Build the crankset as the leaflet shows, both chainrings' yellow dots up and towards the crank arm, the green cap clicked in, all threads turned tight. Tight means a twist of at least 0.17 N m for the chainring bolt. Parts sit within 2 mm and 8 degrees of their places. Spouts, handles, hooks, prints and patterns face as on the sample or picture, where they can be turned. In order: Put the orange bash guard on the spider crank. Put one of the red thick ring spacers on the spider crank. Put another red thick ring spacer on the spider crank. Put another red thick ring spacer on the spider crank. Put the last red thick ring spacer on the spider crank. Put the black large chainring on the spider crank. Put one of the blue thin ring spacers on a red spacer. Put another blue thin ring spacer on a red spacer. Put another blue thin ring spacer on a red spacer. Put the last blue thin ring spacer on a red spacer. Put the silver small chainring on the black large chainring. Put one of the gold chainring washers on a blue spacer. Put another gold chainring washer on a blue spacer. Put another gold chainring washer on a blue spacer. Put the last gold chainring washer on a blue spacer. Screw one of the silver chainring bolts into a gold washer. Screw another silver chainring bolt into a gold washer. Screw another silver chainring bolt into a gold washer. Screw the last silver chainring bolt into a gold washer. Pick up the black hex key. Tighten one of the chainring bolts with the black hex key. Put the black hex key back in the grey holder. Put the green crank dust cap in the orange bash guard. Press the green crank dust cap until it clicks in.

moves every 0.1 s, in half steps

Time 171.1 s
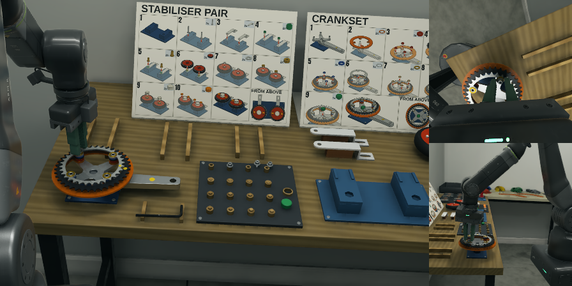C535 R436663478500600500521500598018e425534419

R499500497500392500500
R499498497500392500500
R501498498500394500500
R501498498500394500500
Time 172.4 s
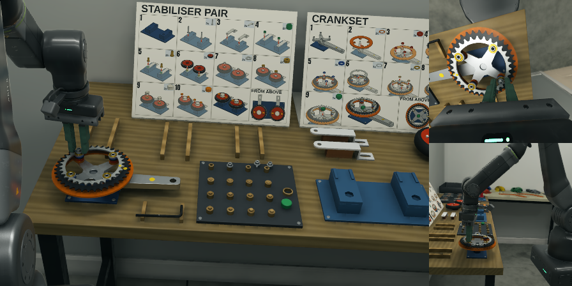C535 R436663478500600500401500516018e425534419

hold
hold
hold
R501498498500508500500
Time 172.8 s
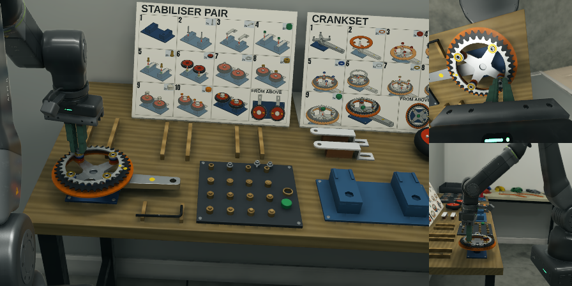C535 R436663478500600500401500516008e425534419

R501498498500546500500
R501500498500586500500
R501500498500604500500
R501500498500608500500
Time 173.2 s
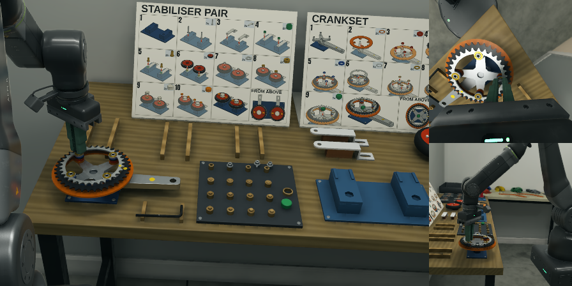C535 R436664478500600500418500557008e425534419

R501500498500608500500
R501500498500608500500
R501500498500606500500
R501500498500606500500
